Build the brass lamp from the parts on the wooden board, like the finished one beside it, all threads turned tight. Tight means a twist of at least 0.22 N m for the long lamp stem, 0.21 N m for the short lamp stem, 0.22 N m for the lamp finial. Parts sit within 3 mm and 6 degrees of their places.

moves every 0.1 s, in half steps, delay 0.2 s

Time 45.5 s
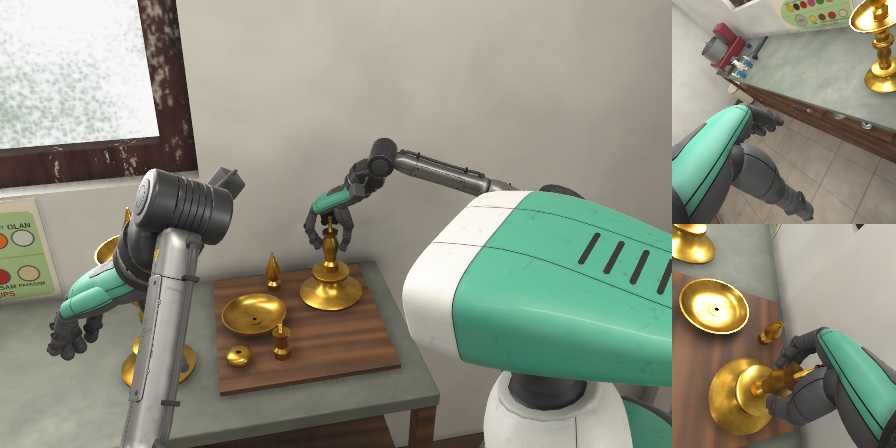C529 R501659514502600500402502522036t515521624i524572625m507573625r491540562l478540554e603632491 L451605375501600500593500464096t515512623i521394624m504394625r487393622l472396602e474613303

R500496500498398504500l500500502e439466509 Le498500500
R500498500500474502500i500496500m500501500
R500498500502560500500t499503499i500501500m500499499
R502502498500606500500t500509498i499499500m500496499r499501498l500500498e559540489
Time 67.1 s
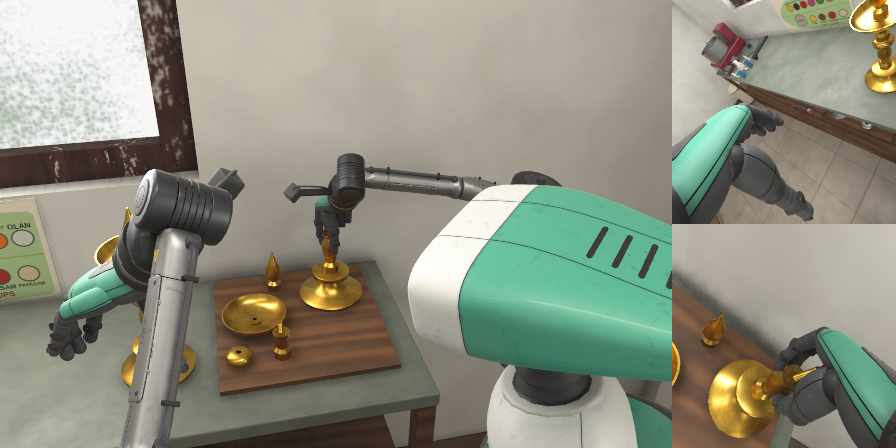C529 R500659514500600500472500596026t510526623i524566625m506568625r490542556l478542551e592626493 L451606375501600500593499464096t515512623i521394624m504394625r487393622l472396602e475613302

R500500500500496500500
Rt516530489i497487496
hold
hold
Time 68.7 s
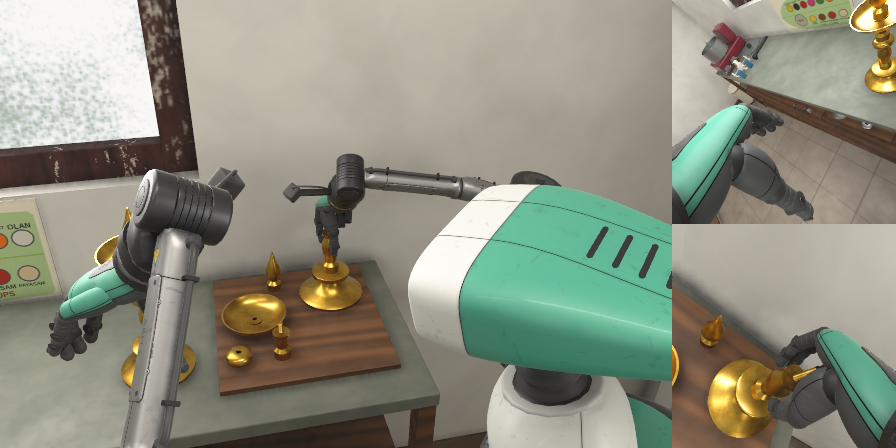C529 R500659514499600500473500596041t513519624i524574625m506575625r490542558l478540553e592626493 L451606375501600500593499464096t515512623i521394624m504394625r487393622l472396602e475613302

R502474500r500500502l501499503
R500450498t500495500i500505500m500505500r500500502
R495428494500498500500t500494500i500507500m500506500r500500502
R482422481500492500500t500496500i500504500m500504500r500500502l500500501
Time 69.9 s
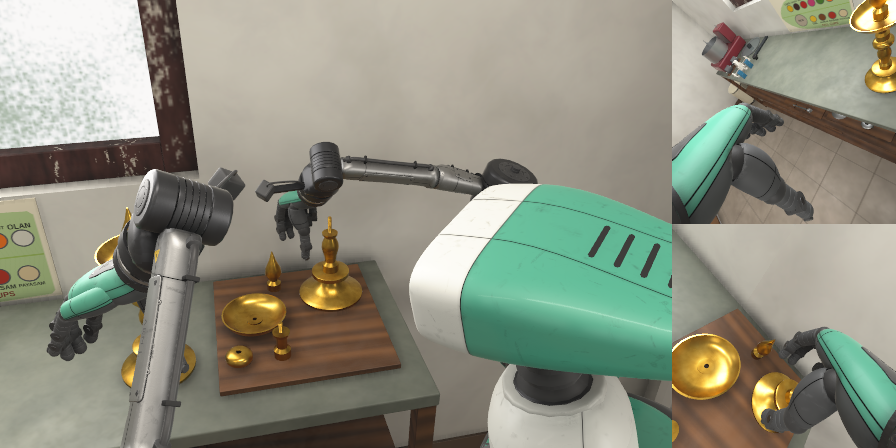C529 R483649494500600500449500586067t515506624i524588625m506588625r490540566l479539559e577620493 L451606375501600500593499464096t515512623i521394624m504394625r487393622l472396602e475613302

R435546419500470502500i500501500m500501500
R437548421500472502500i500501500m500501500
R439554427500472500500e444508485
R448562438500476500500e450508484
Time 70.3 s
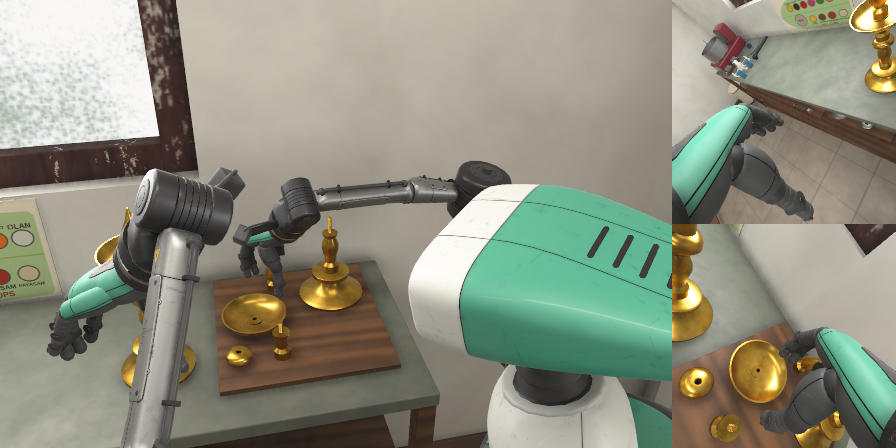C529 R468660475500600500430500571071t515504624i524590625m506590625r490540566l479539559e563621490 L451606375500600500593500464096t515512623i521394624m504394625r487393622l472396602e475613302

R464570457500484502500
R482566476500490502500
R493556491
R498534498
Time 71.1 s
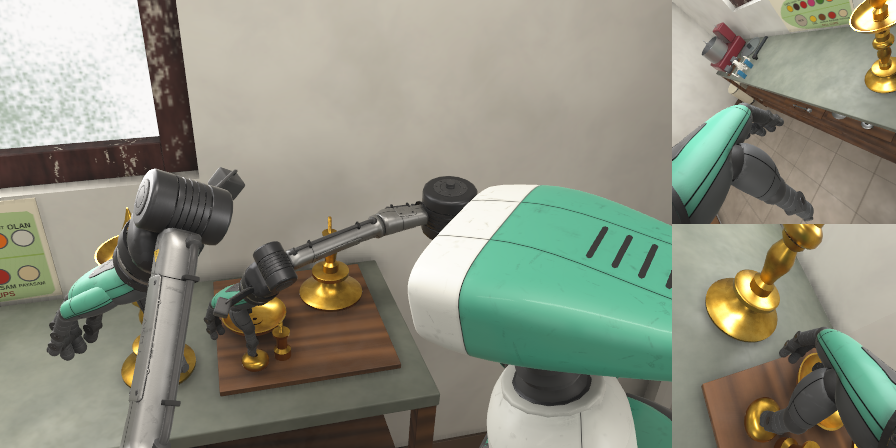C529 R458680463500600500419500559072t515503624i524590625m506590625r490540566l479539559e554625488 L451606375501600500593499464096t515512623i521394624m504394625r487393622l472396602e475613302

R506496497500494500500t500501500i500499500m500499500
R510494495500488500500
R516492495500480500500
R522492494498474500500t500500501i500501500m500501500
R525492490498468500500m500501500
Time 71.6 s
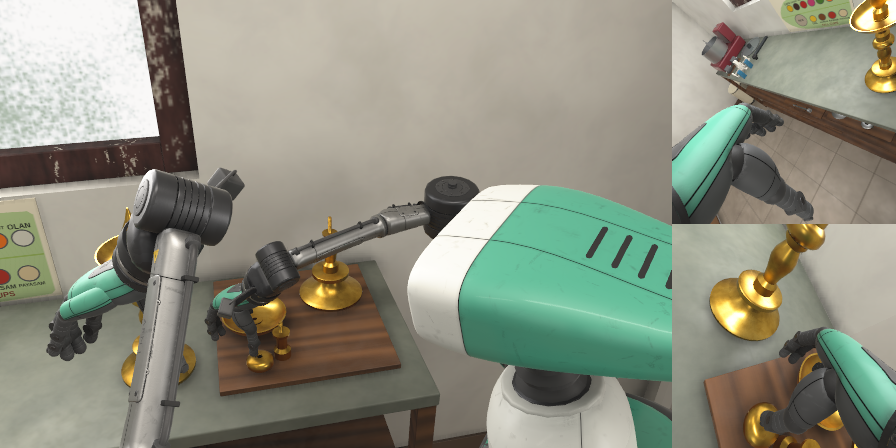C529 R458679462500600500417500556071t515504624i524590625m506590625r490540566l479539559e556626488 L451606375501600500593499464096t515512623i521394624m504394625r487393622l472396602e475613302

R527492490500466500500t500499500
R527492490500464500500e539498511
R527492490498464500500e541498510
R525492490498466500500e539496509
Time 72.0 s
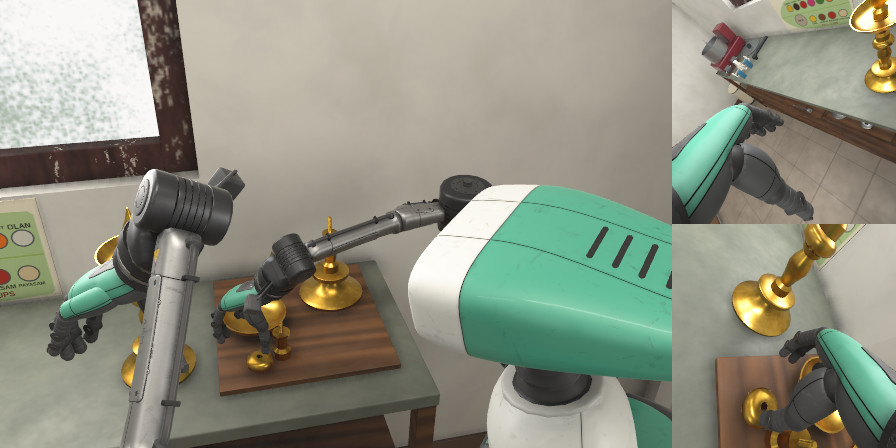C529 R464678461500600500406500534072t515503625i524590625m506590625r490540566l479539559e565626491 L451606375501600500593499464096t515512623i521394624m504394625r487393622l472396602e475613302

R521498492500472500500e529500505
R514508495500482500500
R508522497500490500500
R504518500
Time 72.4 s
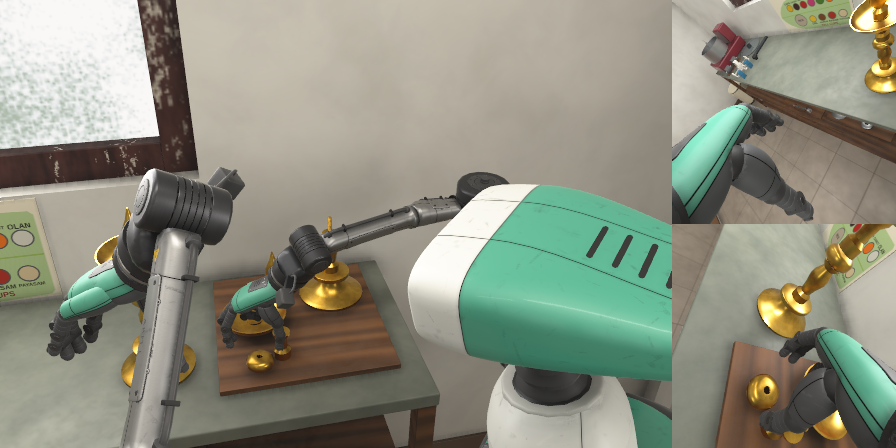C529 R469677459500600500401500512072t515503624i524590625m506590625r490540566l479539559e571626492 L451605375500600500593500464096t515512623i521394624m504394625r487393622l472396602e475612302

hold
hold
hold
R500514500t500503500i500498500m500499500
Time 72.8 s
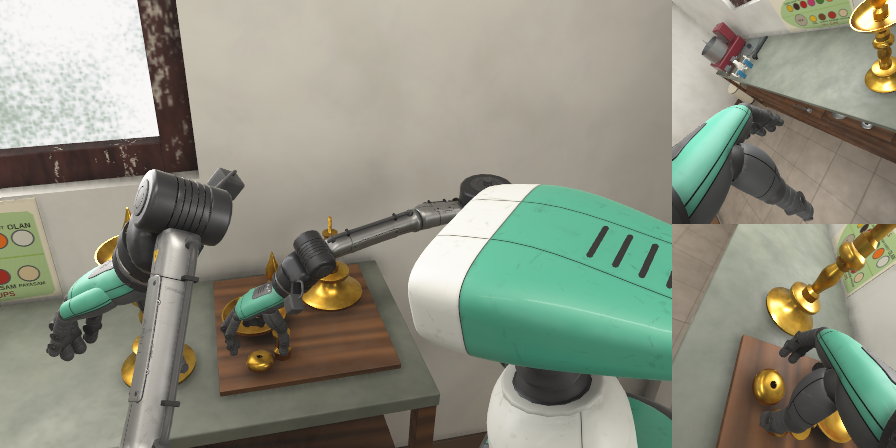C529 R469680459499600500400500510072t515503624i524590625m506590625r490540566l479539559e572627493 L451606375501600500593499464096t515512623i521394624m504394625r487393622l472396602e475613302

R500528500498500498500t500509500i500496500m500496500r500500499l500501499
R500534498t500505500i500495500m500495500r500500501l500500501
R500528498t500501500i500499500m500499500
R502518500t500508500i499495500m500496500r500500499l501500500
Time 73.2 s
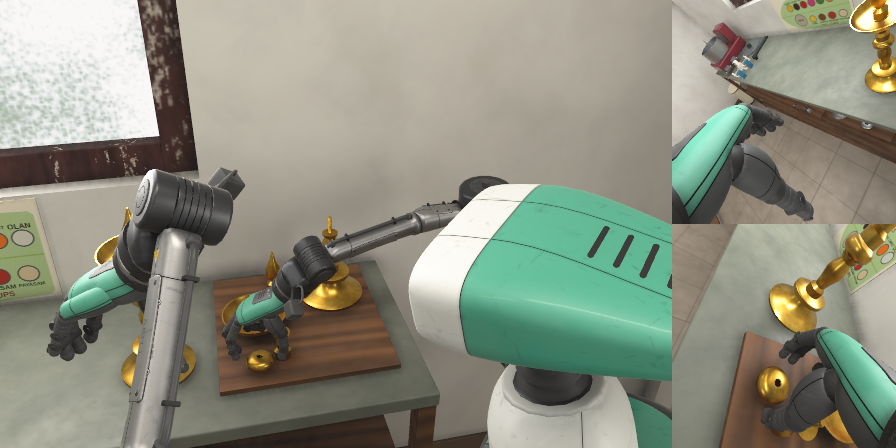C529 R469683458500600499400500510064t515508624i524588625m506588625r490540565l478539559e571628493 L451606375501600500593500464096t515512623i521394624m504394625r487393622l472396602e475613302

Rt500501500i500498500m500498500r500500499l501500500
Rt500506500i500496500m500496500l500500499
Rt500501500r500500501l500500501
Rt500504500i500495500m500495500
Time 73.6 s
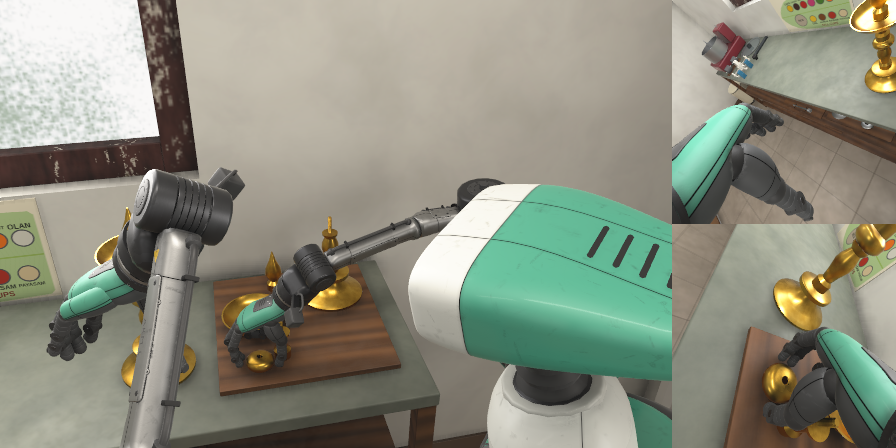C529 R470687458500600499400500510054t515514624i524583625m506583625r490540565l479539559e571629493 L451606375501600500593500464096t515512623i521394624m504394625r487393622l472396602e475613302

Rt500504500i500495500m500495500
Ri500495500m500495500
Rt500504500i500495500m500495500l500500499
Rt500499500i500499500m500500499
Rt500508499i500497500m500497499r500500499
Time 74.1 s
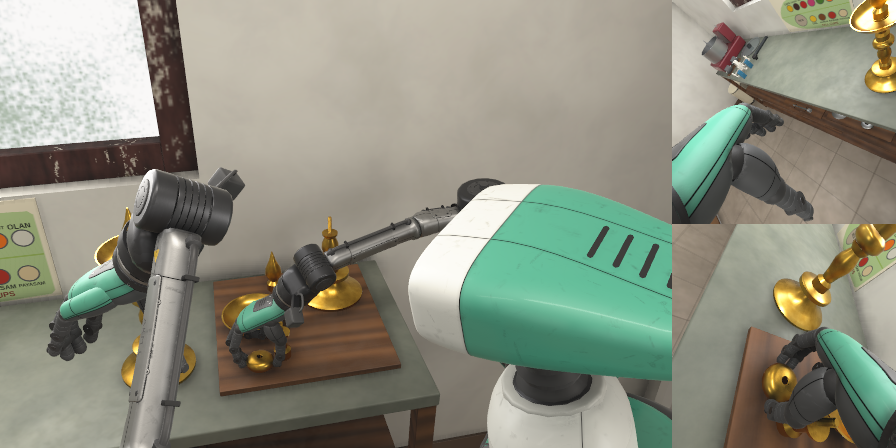C529 R469687458500600499400500510046t515517624i524577625m506578625r490540566l479539560e571629493 L451606375501600500593499464096t515512623i521394624m504394625r487393622l472396602e475613302

Rt501517497i499493499m500493498r500500497l501500498
Rt502524495i499489498m500489498l501500497
Rt502522495r500500497
Rt502523495i499488498m500488497r500500497l501500497
Rr500500497
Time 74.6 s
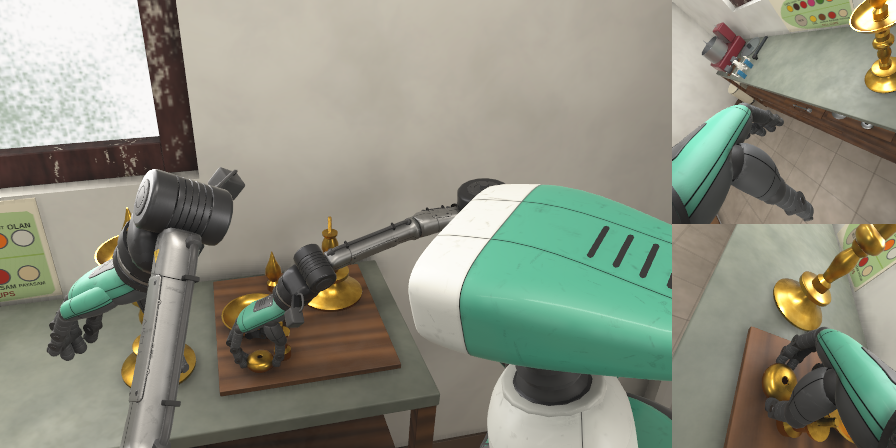C529 R470687458500600499400500510042t515519624i524576625m506577625r490540563l479539557e571629493 L451606375501600500593499464096t515512623i521394624m504394625r487393622l472396602e475613302

Rr500500497l500501498
R500496500r500500497l500500498
R500482500
R500464500r500501498l500501498
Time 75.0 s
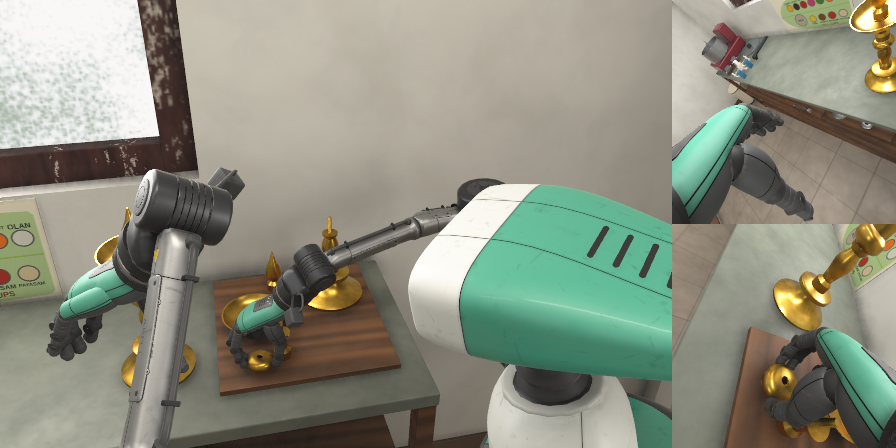C529 R470687458500600499400500510042t516519624i524575625m506577625r490540560l479539554e571629493 L451606375501600500593499464096t515512623i521394624m504394625r487393622l472396602e475613302

R500438500
R502416504
R510402517r499501499l500501499
R517402533
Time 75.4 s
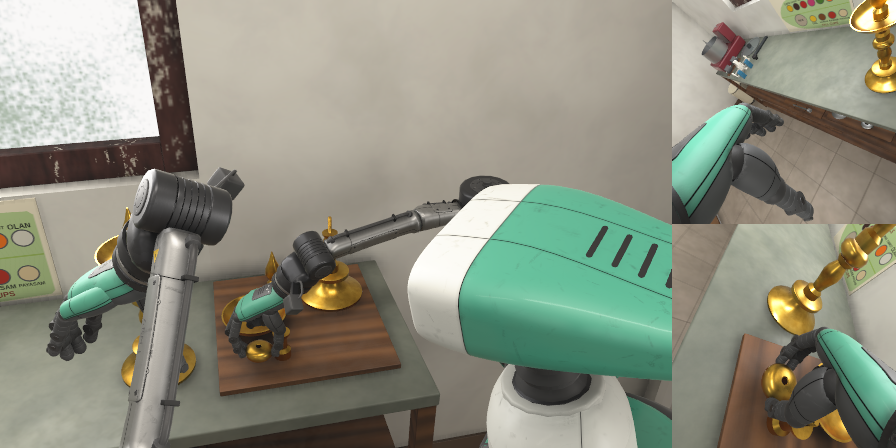C529 R470676459500600499400500510042t516519624i524575625m506576625r491541558l479540552e572626493 L451606375501600500593499464096t515512623i521394624m504394625r487393622l472396602e475612302

R525414554e536480503
R532426567r500501499l500501499
R537436579
R540442583
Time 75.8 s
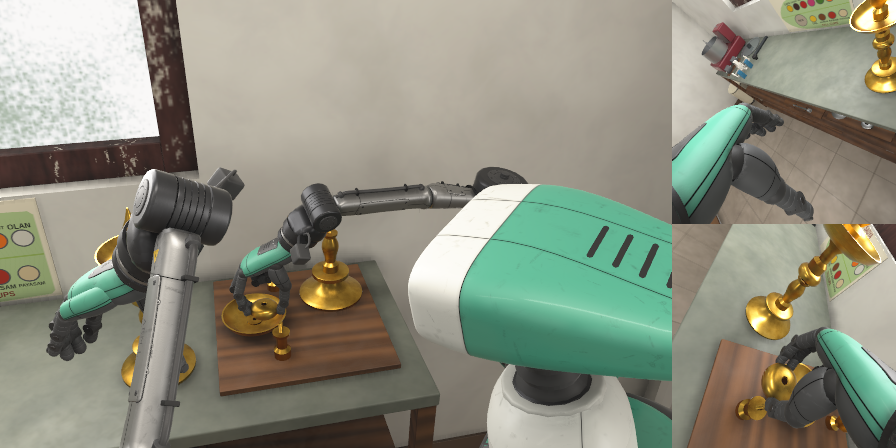C529 R474658469500600499400500510042t516519624i524575625m506576625r490542557l478541551e579623493 L451606375501600500593499464096t515512623i521394624m504394625r487393622l472396602e475612302

R540448585
R540448585
R540446585
R540446585
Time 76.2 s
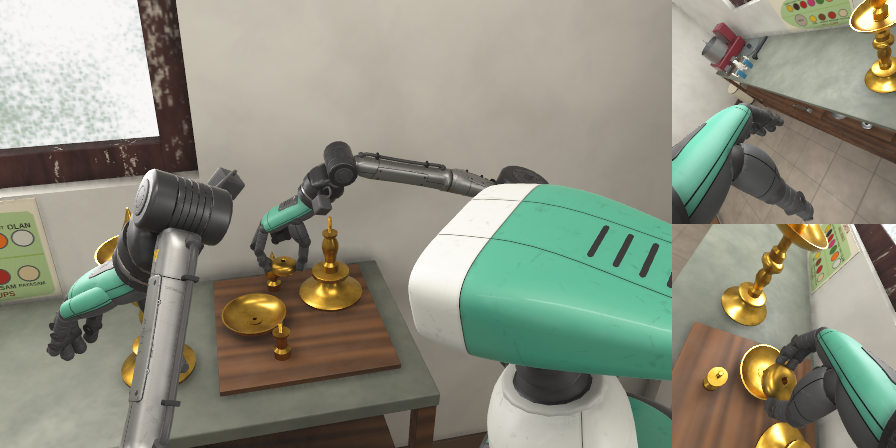C529 R482647486500600499400500510042t516519624i524575625m506576625r490542556l478542551e587623493 L451606376501600500593499464096t515512623i521394624m504394625r487393622l472396602e475613302

R540448585
R538448583
R535452575
R530462564
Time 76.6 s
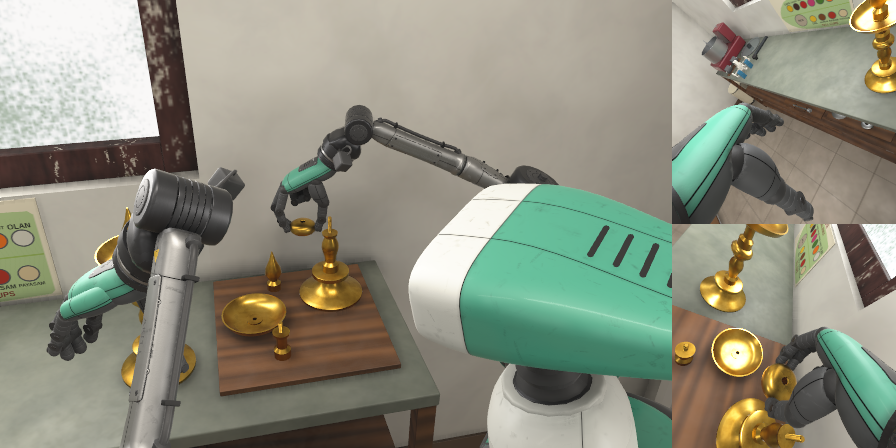C529 R490637504500600499400500510042t516519624i524575625m506576625r490542556l478542551e590623493 L451606376501600500593499464096t515512623i521394624m504394625r487393622l472396602e475612302

R520486542
R512508523502500500500
R505512508
hold
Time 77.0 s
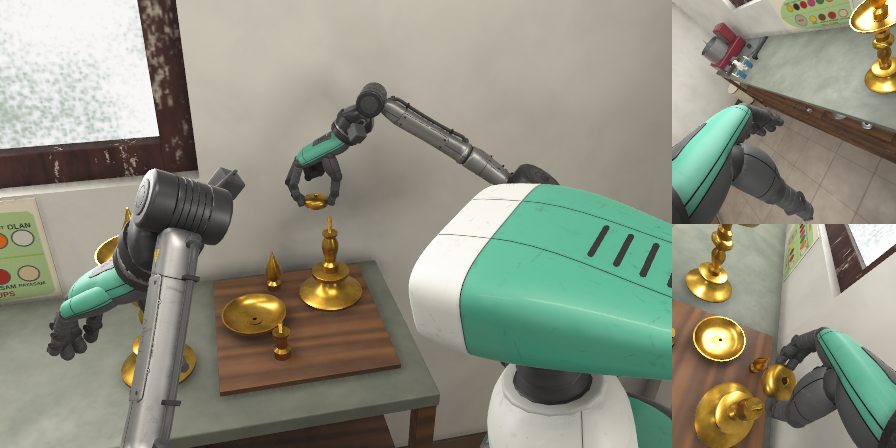C529 R494634514500600500400500510042t516519624i524575625m506576625r490542556l478542551e591623493 L451606376501600500593499464096t515512623i521394624m504394625r487393622l472396602e475612302

hold
hold
R516502499
R530508499
R532514499
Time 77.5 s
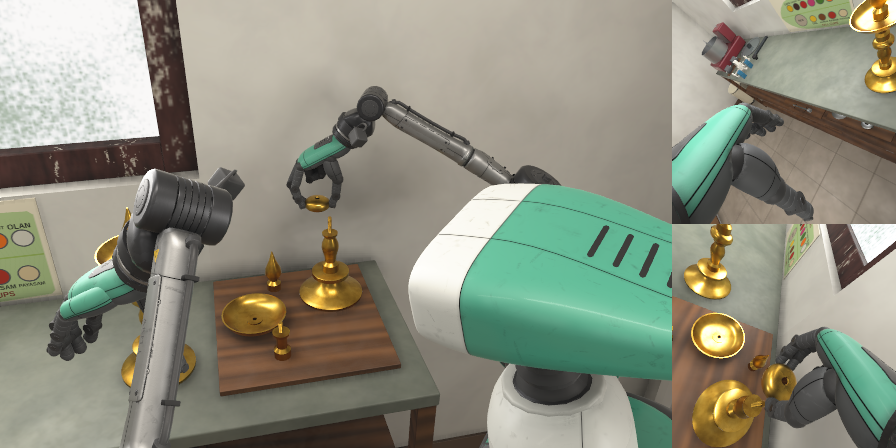C529 R495635514500600500400500510042t516519624i524575625m506576625r490542556l478542551e592624493 L451606375501600500593499464096t515512623i521394624m504394625r487393622l472396602e475612302

R524516500
R512512499
hold
hold
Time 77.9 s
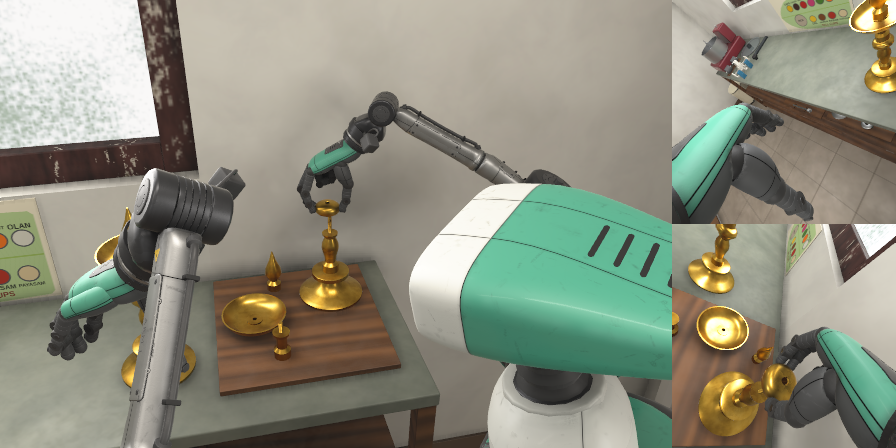C529 R500638514500600500400500510042t516519624i524575625m506576625r490542556l478542551e597625492 L451605376501600500593499464096t515512623i521394624m504394625r487393622l472396602e475612302

hold
hold
R502500500
R500504500
R500506500
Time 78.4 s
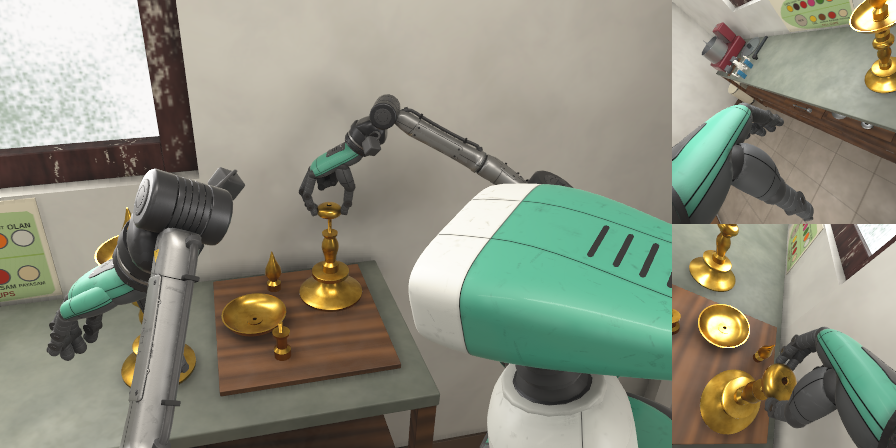C529 R500639514500600500400500510042t516519624i524575625m506576625r490542556l478542551e598626492 L451606376501600500593499464096t515512623i521394624m504394625r487393622l472396602e475612302

R500506498
R502506498
R502508500
R500508500
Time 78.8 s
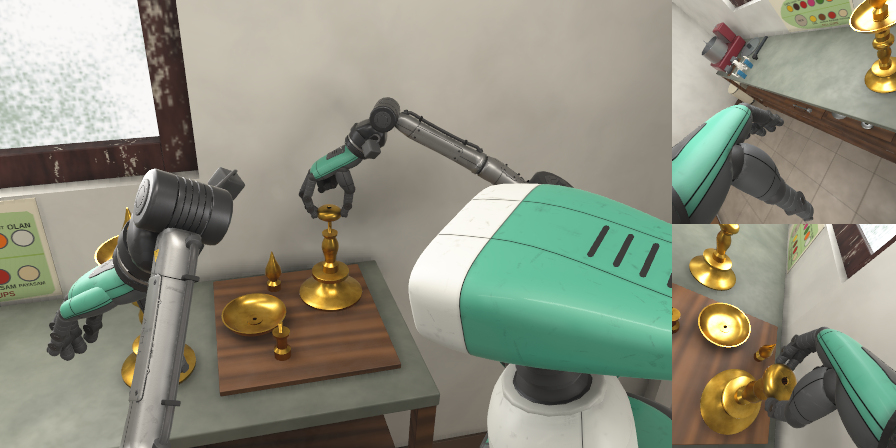C529 R500640514500600500400500510042t516519624i524575625m506576625r490542556l478542551e598626492 L451606375501600500593499464096t515512623i521394624m504394625r487393622l472396602e475612302

R500508498
R502506498
R502506500
R500508500
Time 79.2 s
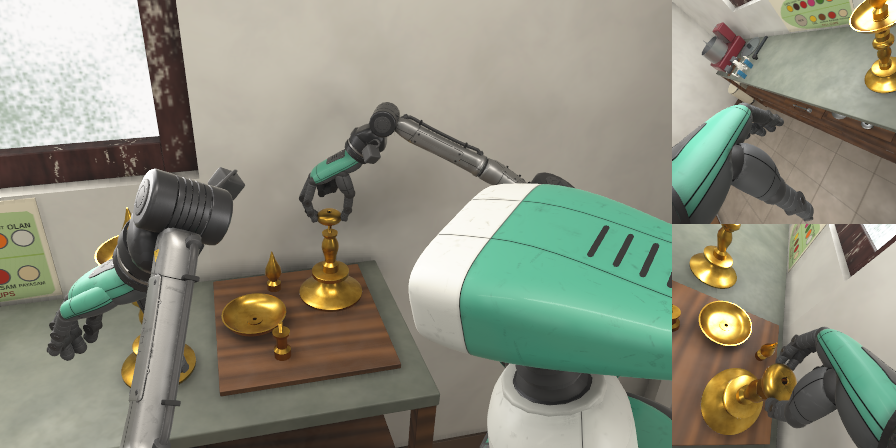C529 R500643514500600500400500510042t516519624i524575625m506576625r490542556l478542551e599626492 L451606376501600500593499464096t515512623i521394624m504394625r487393622l472396602e475612302

R500508498
R500506498
R500506500
R500506500
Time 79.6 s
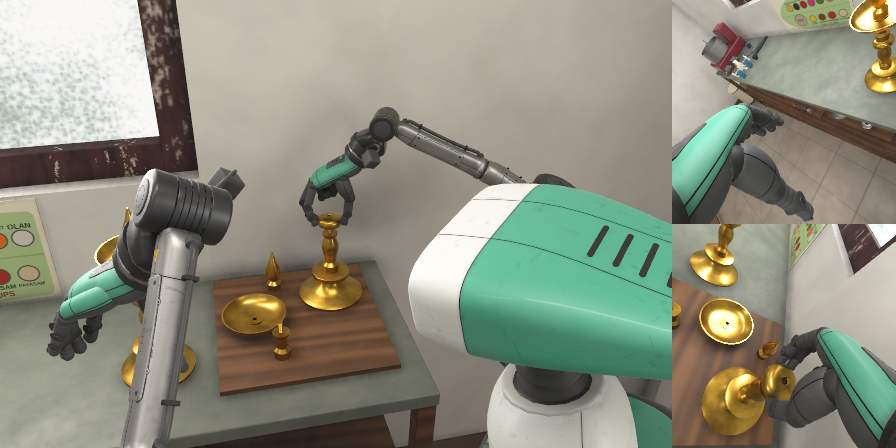C529 R500645514500600500400500510042t516519624i524575625m506576625r490542556l478542551e600627492 L451606376501600500593499464096t515512623i521394624m504394625r487393622l472396602e475612302

R500508498
R500508498
R502506500
R502504500
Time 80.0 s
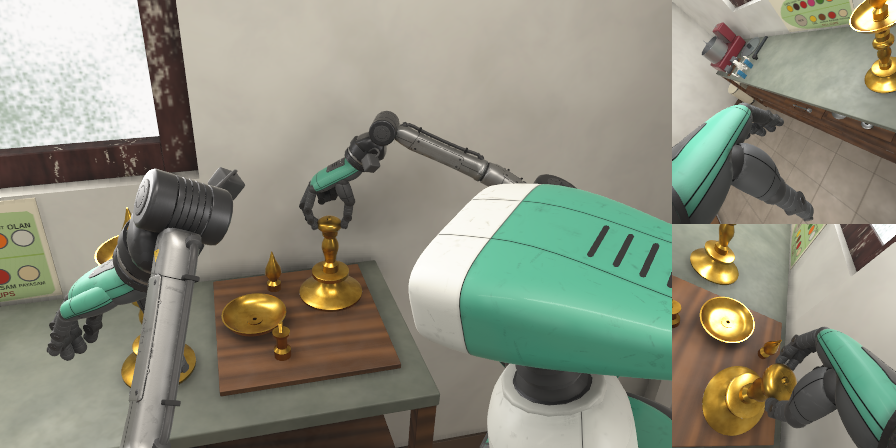C529 R500647514500600500400500510042t516519624i524575625m506576625r490542556l478542551e600627491 L451606376501600500593499464096t515512623i521394624m504394625r487393622l472396602e475612302

R500504498
R500504498
R500502500
R500504500
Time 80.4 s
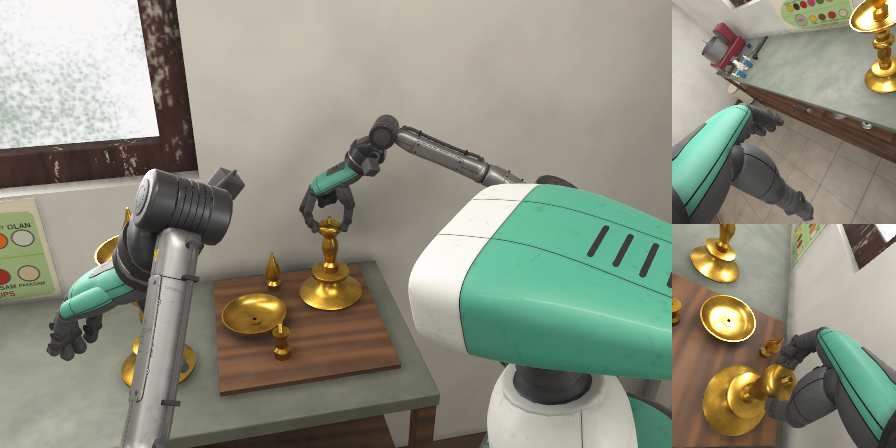C529 R500648514500600500400500510042t516518624i524575625m506576625r490542556l478542551e601627491 L451606376501600500593499464096t515512623i521394624m504394625r487393622l472396602e475612302

R500506500
R500498500
Rt502524494i497488498m500490498r500501500
R500498500
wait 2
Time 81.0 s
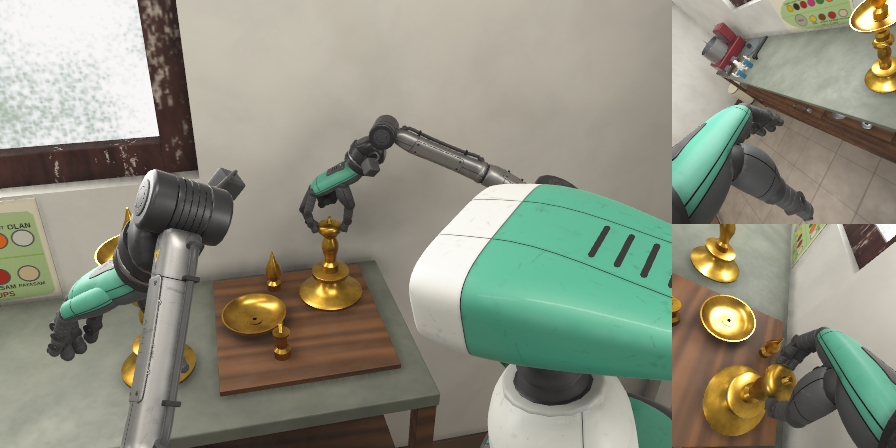C529 R500648514500600500400500510042t516518624i524575625m506576625r490543556l478542551e601627491 L451606375501600500593499464096t515512623i521394624m504394625r487393622l472396602e475613302

hold
R500500500t501517497i499491499m500492499
Rt500505500i500497500m500498500
Rt500499500i500501500m500501500
Rt500499500i500501500m500501500
Rt500499500i500502500m500502500
Rt500498500i500502500m500503500
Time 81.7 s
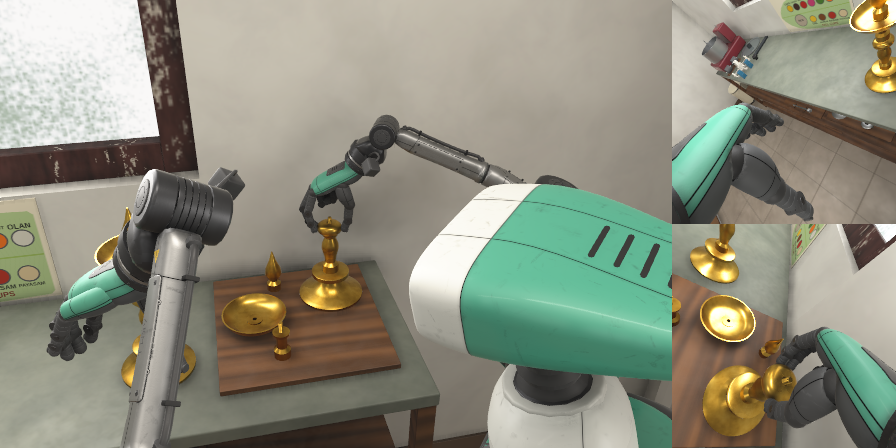C529 R500648514500600500400500510046t516516625i523577626m506578626r490543556l478542550e601627491 L451606375501600500593500464096t515512623i521394624m504394625r487393622l472396602e475612302

Rt500494500i500505500m500505500r500499502l500499501
Rm500503500r500498503l500499503
Rt499497500r500497504l501498506
Rr500499506l500499504
R502496498t499499500i500501500m500501500
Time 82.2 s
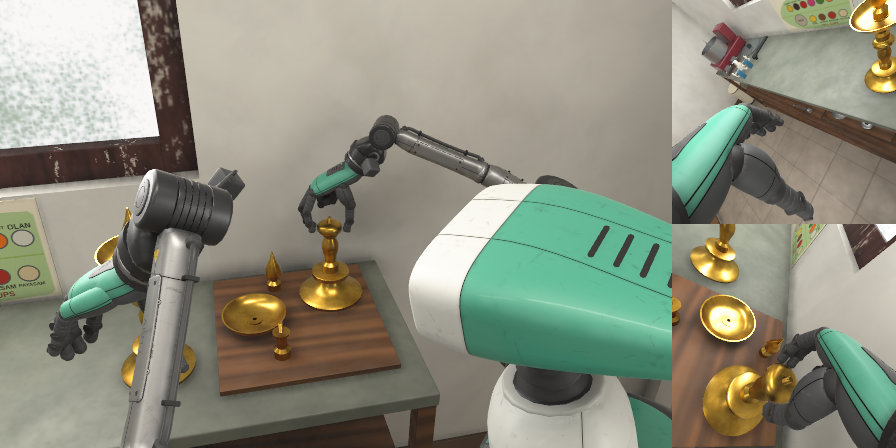C529 R500649514500600500400500510055t516512625i523582626m506582626r490542558l478541552e601627491 L451606375501600500593499464096t515512623i521394624m504394625r487393622l472396602e475612302

R500482498r500500504l500500502
R497470490500498500500i500501500m500501500
R485474469500496500500r500500502
R475488444500494500500l501500502
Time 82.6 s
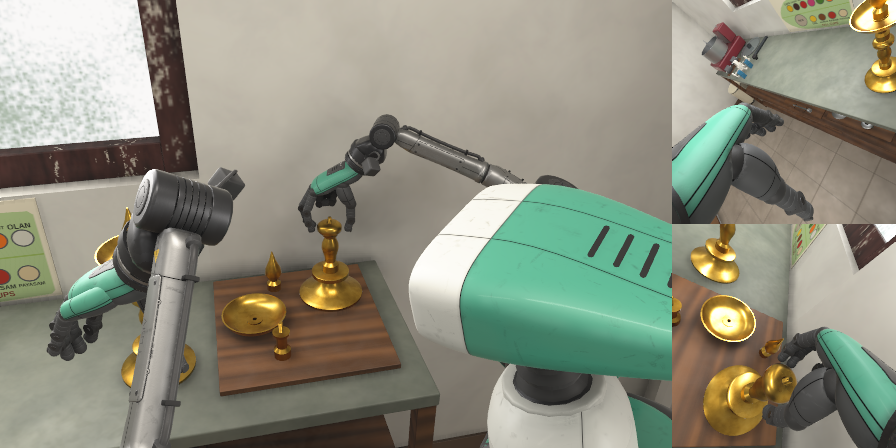C529 R500647514500600500400500510058t515510625i523583626m506583626r490541564l478540556e600627491 L451606375501600500593499464096t515512623i521394624m504394625r487393622l472396602e475612302

R465508425500492500500
R460522415500492500500l501499502
R458532411500490500500t500504500i500498500m500497500r500500499l500499500
R460534411500490500500t500502500m500498500r500499500l500499500
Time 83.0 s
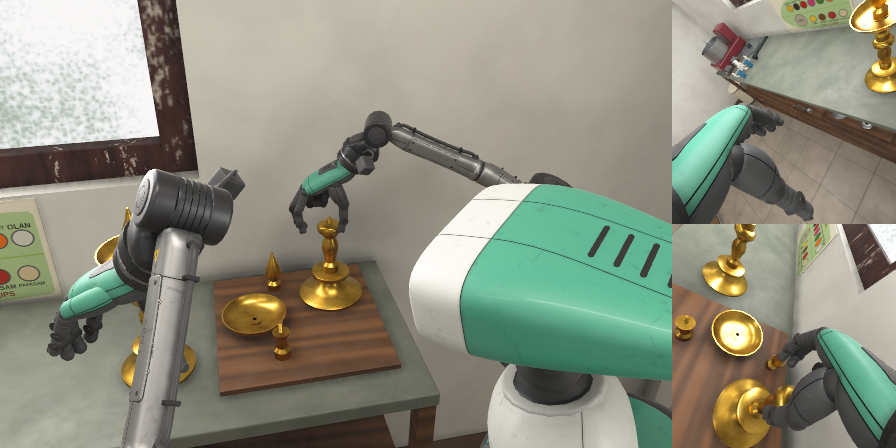C529 R496645504500600500400500506058t515510625i523583626m506583626r490540566l479540559e598626492 L451606375501600500593499464096t515512623i521394624m504394625r487393622l472396602e475612302

R460532411500490502500t500504499m500497499r499500500
R460532411500492502500t501510499i500495499m500494499r500500497l500501498
R458532411500492500500t500501500i500499500m500499500r500501500l500501500
R460534417500492500500t500497500r500500501l500500501e460494504
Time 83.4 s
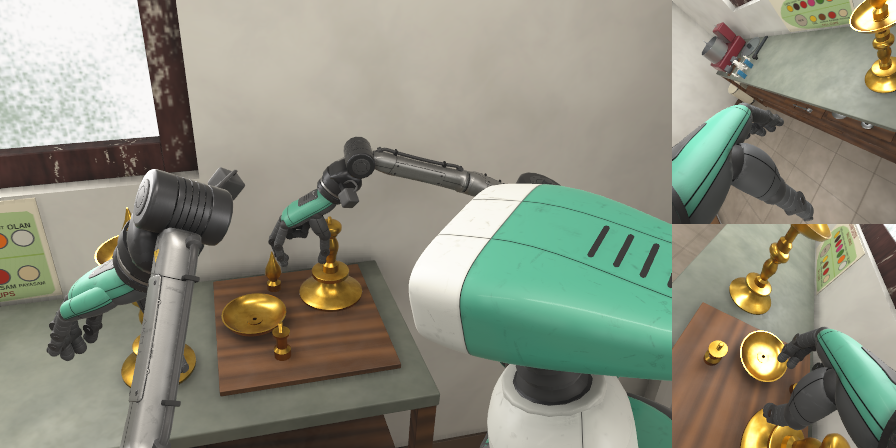C529 R487652486500600501400500499053t515513625i523582626m506581625r490540566l479539559e593627493 L451606375501600500593499464096t515512623i521394624m504394625r487393622l472396602e475612302

R470542432498492500500
R480546454m500501500
R490546477500498500500
R495532492
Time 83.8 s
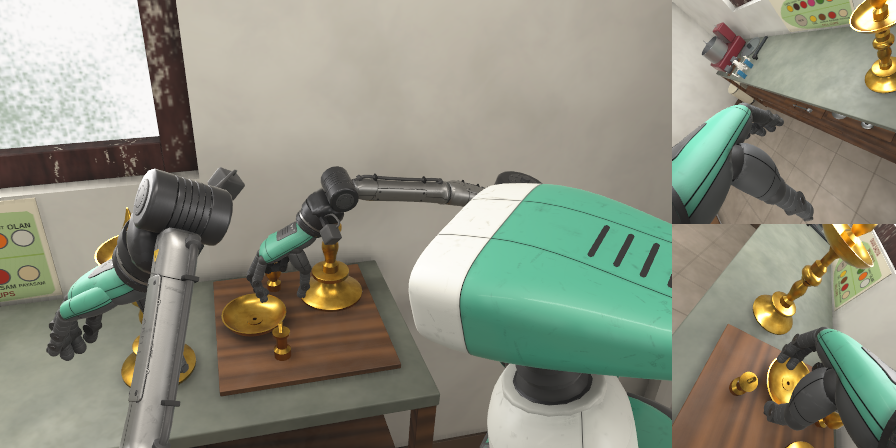C529 R479660468500600500400500493052t515514624i523581626m506580625r490540566l478539560e584626493 L451606375501600500593500464096t515512623i521394624m504394625r487393622l472396602e475612302

R500518498
hold
R502500500
hold
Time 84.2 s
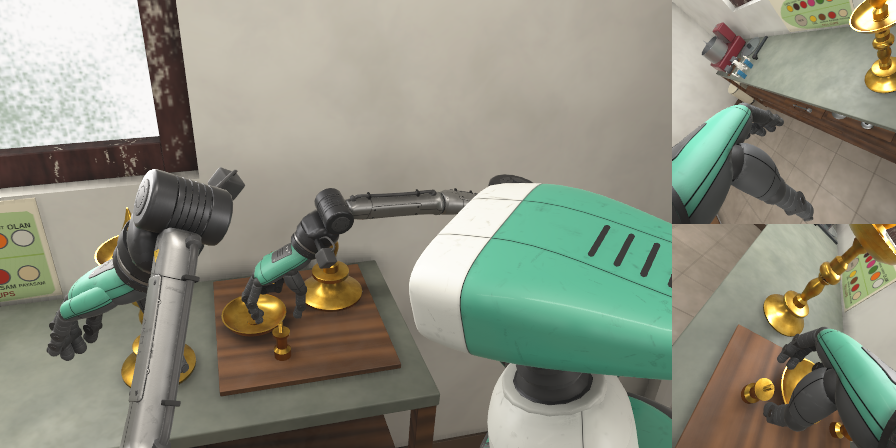C529 R478666466500600500400500492052t515513624i523581626m506580625r490540566l478539560e583627493 L451606375501600500593499464096t515512623i521394624m504394625r487393622l472396602e475612302

hold
R500502500
R502516500498498500500
R506536499
R506556499498500500500
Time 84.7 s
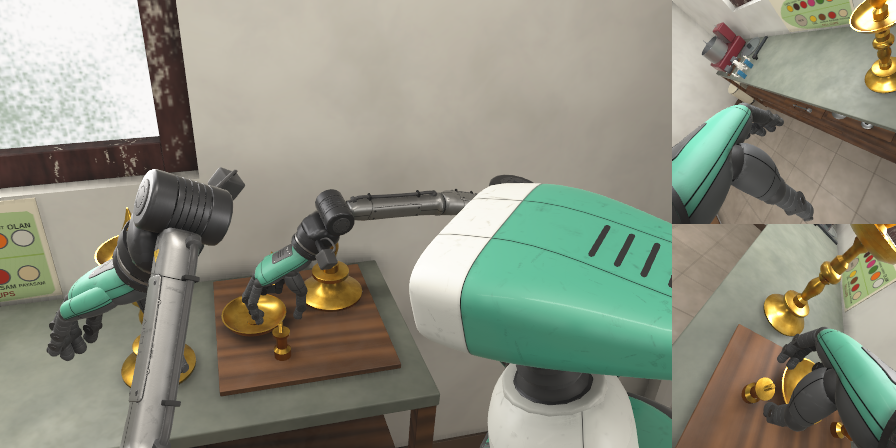C529 R478667466500600500400500492052t515513624i523581626m506580625r490540566l478539560e583628493 L451606375501600500593499464096t515512623i521394624m504394625r487393622l472396602e475612302

R502566500t500502500i500498500m500498500
R500562500t500506500
R502552500t500502500
R502540500
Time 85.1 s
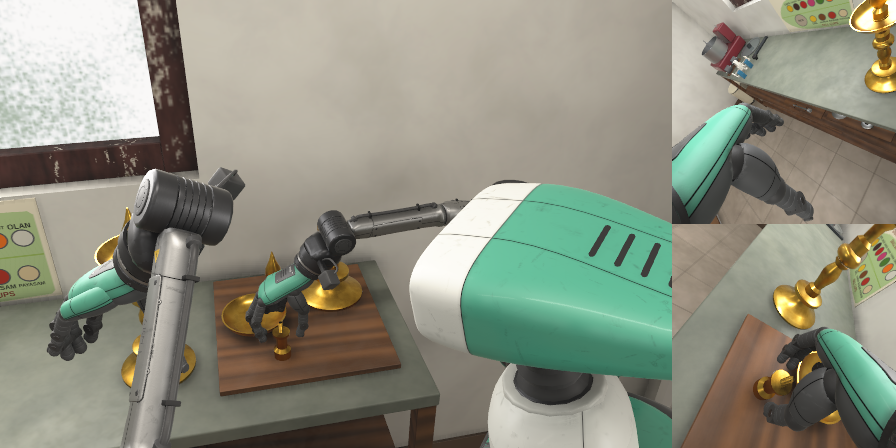C529 R479679466500600499400500492050t515514624i523580626m506579625r490540566l478539560e585630493 L451606375501600500593499464096t515512623i521394624m504394625r487393622l472396602e475612302

R500532500t500507499i500495499m500496499r500500499l501500499
R500518500t500501500i500497500m500498500r501500500l501500500
Rt500504500i500497500m500498500r500501500
Rt501511498i500494499m500494499r500500498l500500498
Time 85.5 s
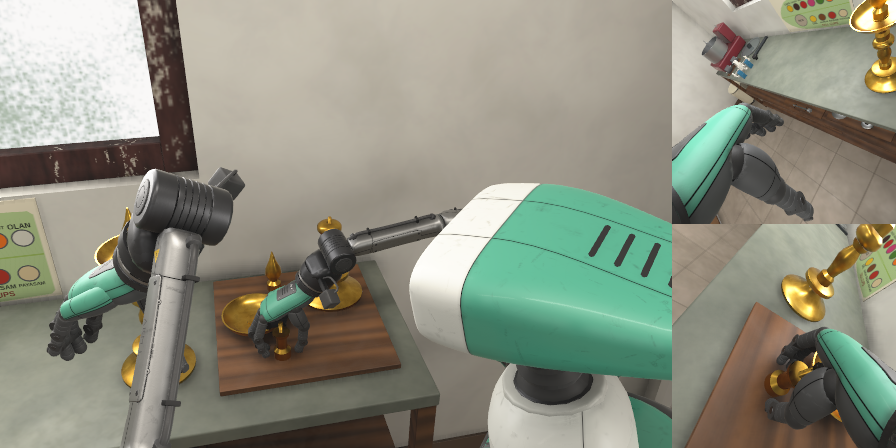C529 R479687466500600499400500492041t515520624i523575625m506576625r490540566l479539559e584632493 L451606375501600500593500464096t515512623i521394624m504394625r487393622l472396602e475612302

Rt500503500i500496500m500496500r499500500l500500501
Rt500501501i500496500m500496501r500500501l500500501
R500500500t499495501i500497500m500497501
Ri500495500m500495500
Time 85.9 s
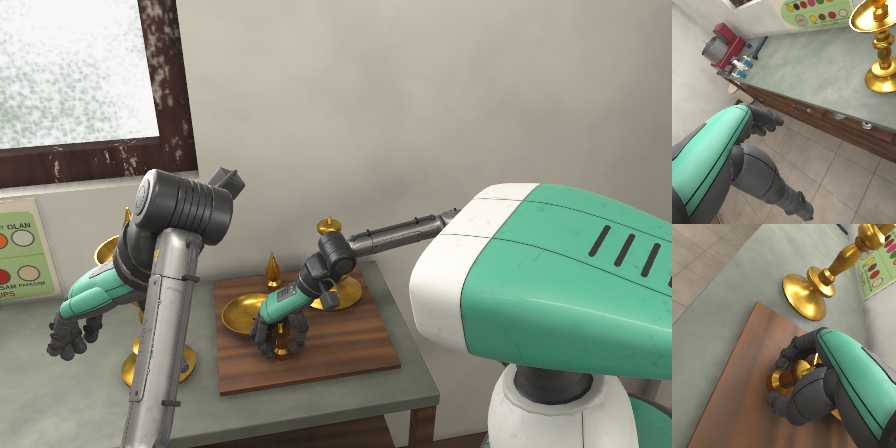C529 R479687466500600499400500492032t516525623i523571625m506572625r490540565l479539559e584632493 L451606375501600500593500464096t515512623i521394624m504394625r487393622l472396602e475612302

Ri500496500m500495500
Ri500496500m500495500
Ri500495500m501500500
hold
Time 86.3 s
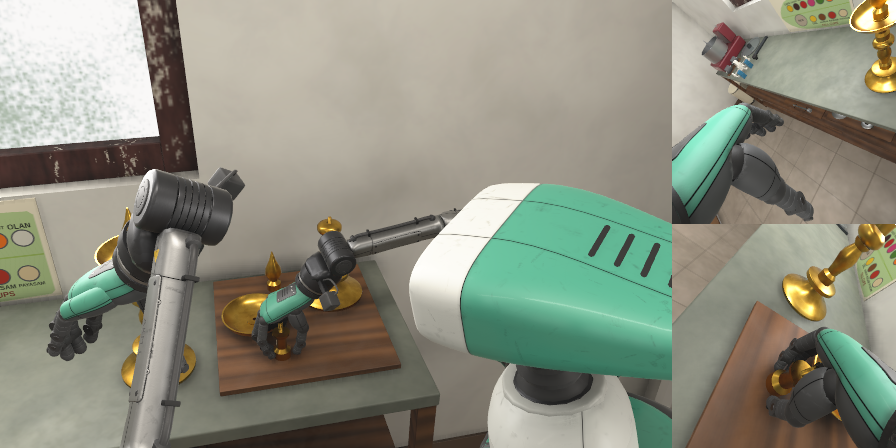C529 R479687466500600499400499492031t515521624i523566625m506567626r490540566l479539560e584632493 L451606375501600500593499464096t515512623i521394624m504394625r487393622l472396602e475612302

Ri500495500m500502500
Rt501506499i500498499m499496499r500500499l500500499
Rt501513498i499496498m499492498r500500497l500500498
Rt501517497i499495498m500491497l501500497
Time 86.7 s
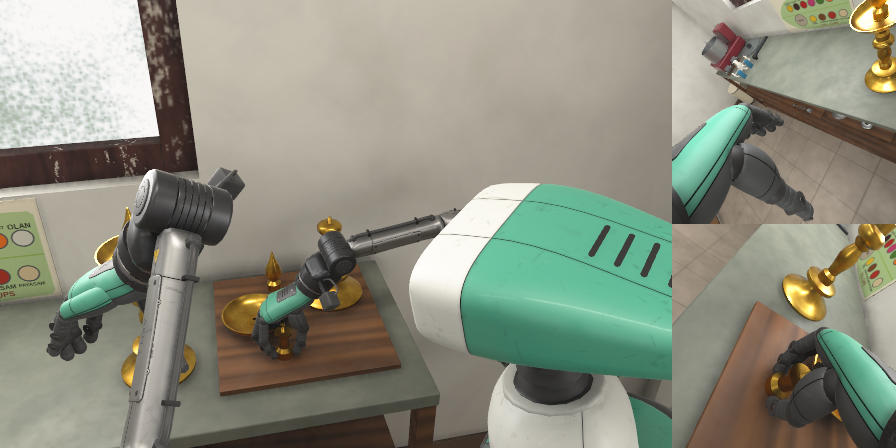C529 R479687466500600499400499492029t515521624i524561625m507567626r490540566l479539560e584632493 L451606375501600500593499464096t515512623i521394624m504394625r487393622l472396602e475612302

Rt501512498m500495498r500500497
Rt501513497i499493498m500494498r500500497l501501497
Rr500500497
Rt501515496i499491497m500491497r500500497l500500498
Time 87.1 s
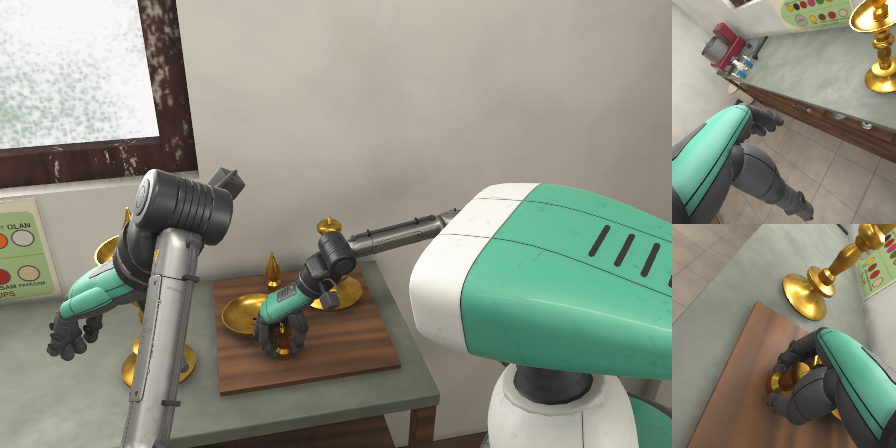C529 R479687466500600499400500492023t515524624i524562625m506564625r490540563l479539557e584632493 L451606375501600500593499464096t515512623i521394624m504394625r487393622l472396602e475612302

Ri499491498r500500497l500500498
R500496500
R500482500r500501498l500501498
R500464502
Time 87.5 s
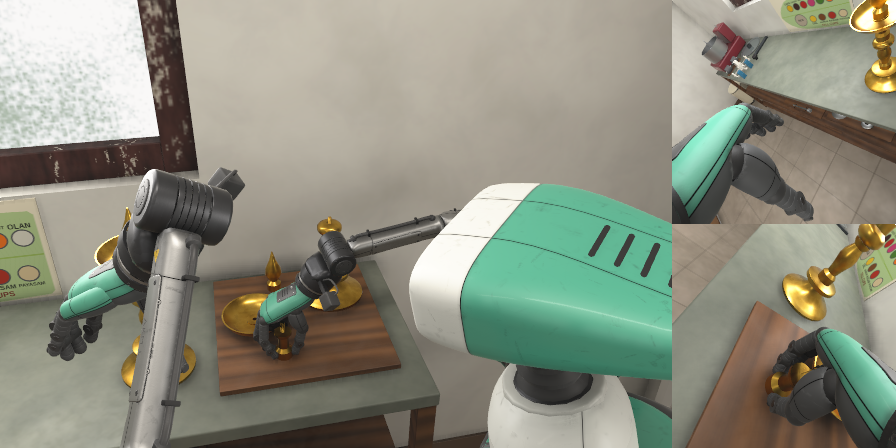C529 R479687466500600499400500492023t515524624i524561625m507563625r490540559l479540553e584632493 L451606375501600500593499464096t515512623i521394624m504394625r487393622l472396602e475612302

R503440506t501517496r499501498
R507422513l500501499
R512412527500498500500t501519495i498491496m499490496r500501499
R516410543t501521494i498490496l500501499
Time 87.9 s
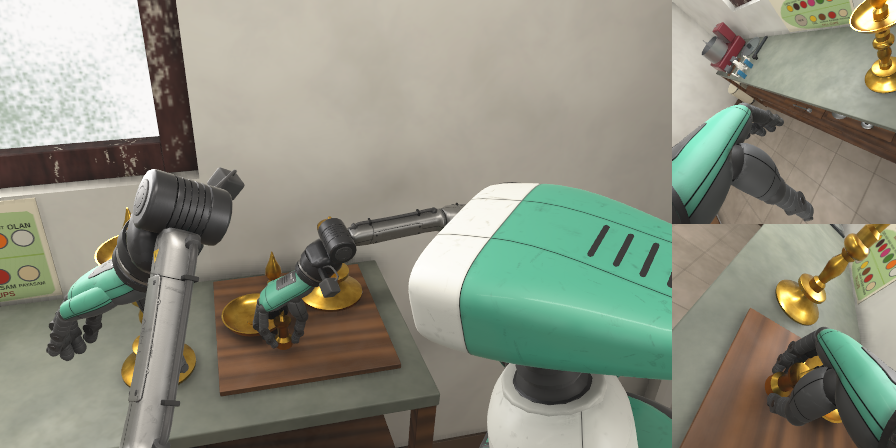C529 R479677467500600499400499492023t515524624i524561625m507563625r490541557l478541552e586630493 L451606375501600500593499464096t515512623i521394624m504394625r487393622l472396602e475612302

R521416558500496500500t502522494i498489496m499489495r500502499
R524422568
R527428574500496500500i498490497
R529430576500496500500
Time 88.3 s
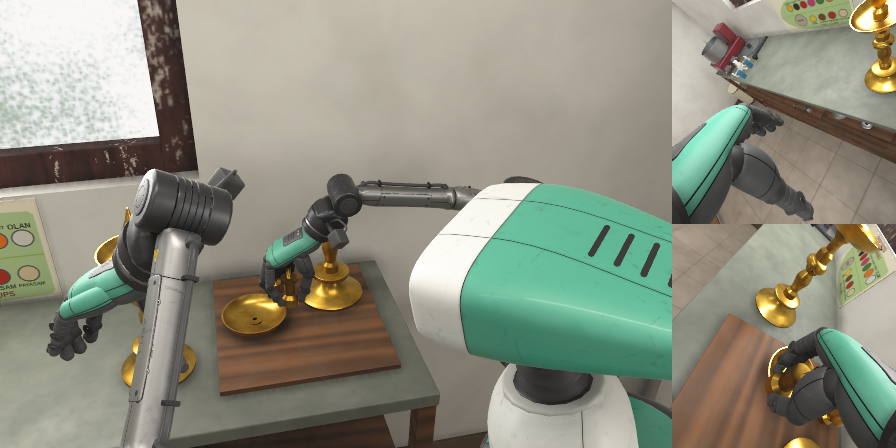C529 R483660479499600499401499490022t515524624i524560625m506563625r490543556l478542551e590628493 L451606375501600500593499464096t515512623i521394624m504394625r487393622l472396602e475612302

R529432576502494498500
R529432576e502486502
R527432574500496500500e496484502
R527432574500496500500e490484501
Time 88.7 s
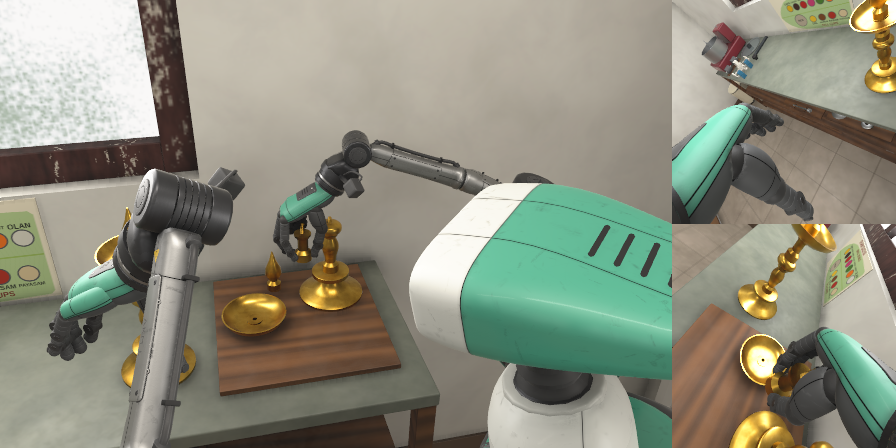C529 R488648492500600500401500487022t515525624i524561625m506563625r490543556l478542551e592627493 L451606375501600500593499464096t515512623i521394624m504394625r487393622l472396602e475612302

R526440566
R521452556502496500500
R515480539
R508504521
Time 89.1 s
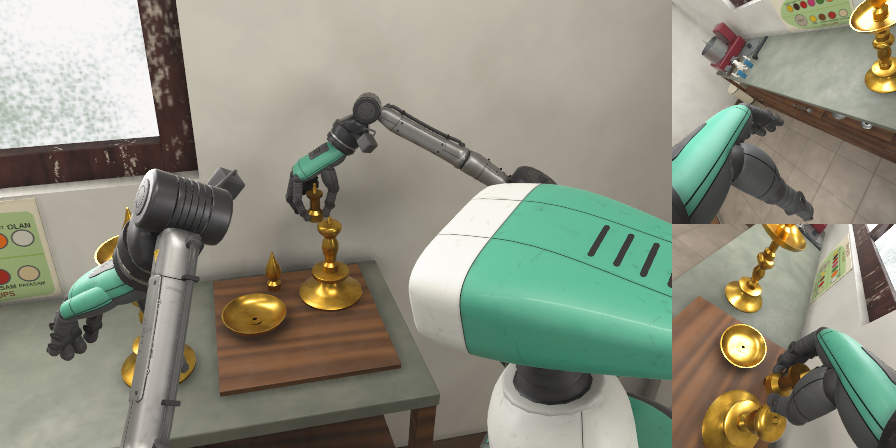C529 R494635507500600500401500484022t515525624i524561625m506563625r490543556l478542551e590624493 L451606376501600500593499464096t515512623i521394624m504394625r487393622l472396602e475612302

R503510508
hold
hold
hold
